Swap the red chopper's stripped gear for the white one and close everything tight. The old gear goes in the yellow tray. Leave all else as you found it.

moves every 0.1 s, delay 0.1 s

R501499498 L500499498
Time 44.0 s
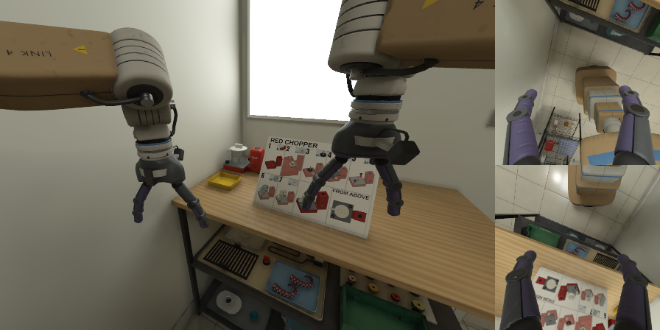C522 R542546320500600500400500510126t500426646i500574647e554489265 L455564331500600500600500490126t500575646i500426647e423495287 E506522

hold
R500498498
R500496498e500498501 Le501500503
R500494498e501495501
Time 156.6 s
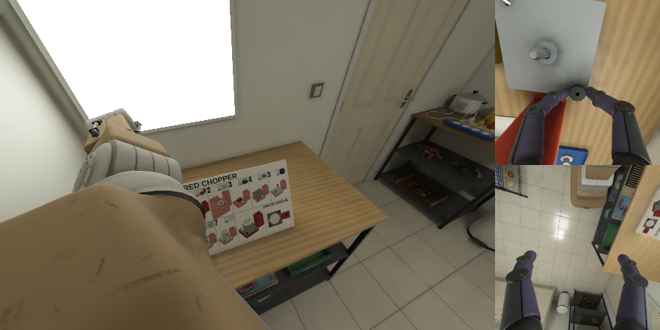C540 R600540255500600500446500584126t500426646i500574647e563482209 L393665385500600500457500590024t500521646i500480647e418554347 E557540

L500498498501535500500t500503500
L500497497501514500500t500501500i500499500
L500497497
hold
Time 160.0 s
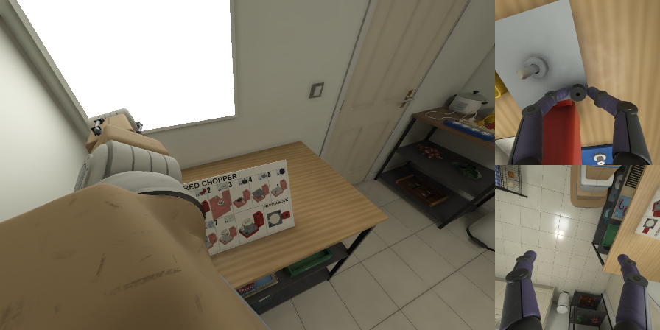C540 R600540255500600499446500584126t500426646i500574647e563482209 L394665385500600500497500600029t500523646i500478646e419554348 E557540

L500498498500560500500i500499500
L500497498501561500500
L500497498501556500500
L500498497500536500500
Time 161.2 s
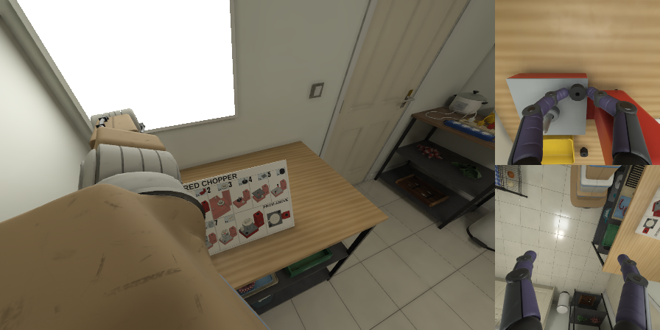C540 R600540255500600499446500584126t500426646i500574647e563482209 L394665385500600500593500537025t500521646i500479647e420554349 E557540

L499498498500479500500t500498499i500504498
L500498498501460500500t500493497i500511496
L500498498501450500500t500488495i500517493
L500497498500448500500t500488495i500517493
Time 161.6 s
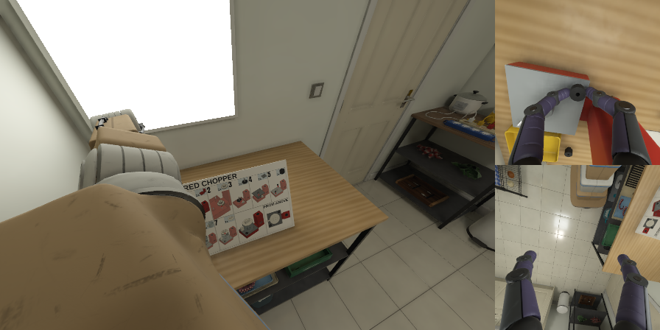C540 R600540255500600499446500584126t500426646i500574647e563482209 L393665385500600500578500563021t500519645i500482646e419554348 E557540

L500497498500448500500t500488496i500517493
L500497498500448500500
L500497498500447500500
L500497498500447500500
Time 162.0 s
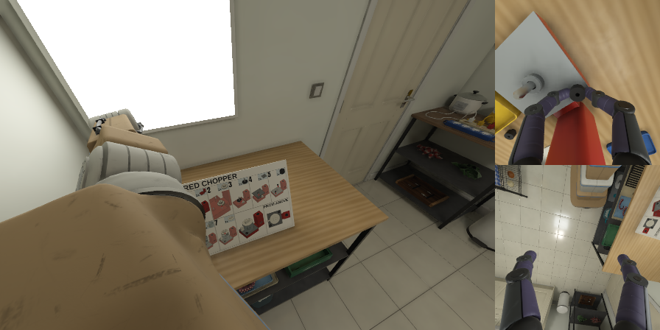C540 R600540255500600499446500584126t500426646i500574647e563482209 L394665385500600500513500599019t500518645i500483646e419555348 E557540

L500497497501448500500
L500497497501451500500
L500496498500469500500e496503496
L500495497e497502498
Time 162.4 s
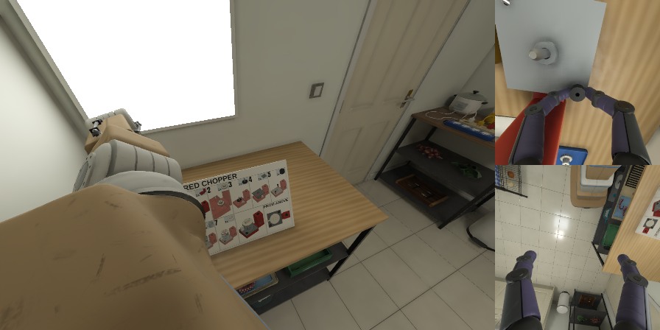C540 R600540256500600499446500584126t500426646i500574647e563482209 L394665385500600500441500581019t500518645i500483646e418554347 E557540

hold
L500496497500500500500
hold
hold
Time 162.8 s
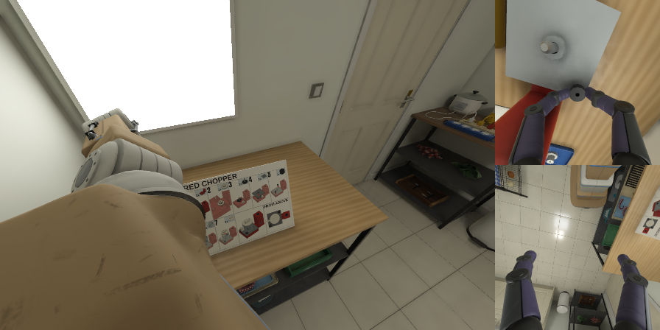C540 R600540256500600499446500584126t500426646i500574647e563482209 L393665385500600500434500575019t500518645i500483646e417555347 E557540

hold
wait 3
L499490498
L499484498501501500500
L501485494501502500500
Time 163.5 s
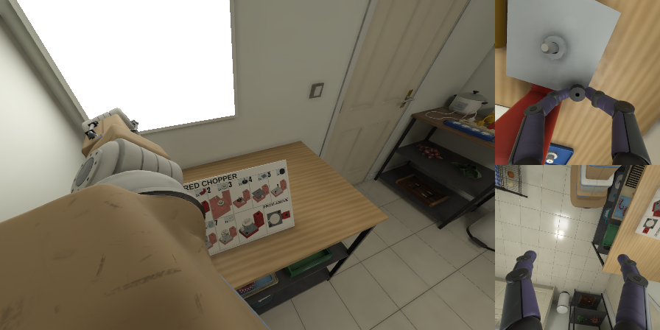C540 R600540255500600499446500584126t500426646i500574647e563482209 L393664385500600500433500575019t500518645i500482646e417553347 E557540

L503488489500502500500
L503488488500502499500
L503489485500503499500
L508494471500506499500
